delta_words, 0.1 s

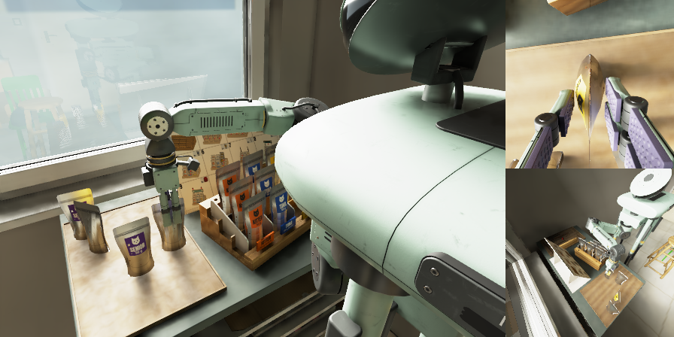R -208 470 631, 0 100 0, 43 0 -90, 31. Base. Camera 585, 0 48 88, 100 0 0

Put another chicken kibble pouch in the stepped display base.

R right 0 tipaway 0 close 18 B500500500
